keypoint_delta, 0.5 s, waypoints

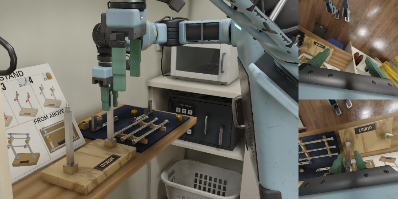R -114 295 961, 0 100 -1, -45 -1 -89, 35. L -37 128 597, 0 100 0, -17 0 -98, 110. Base. Camera 462, 0 28 96, 100 -2 0

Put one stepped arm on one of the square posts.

R500484500 L500500500 B500500500
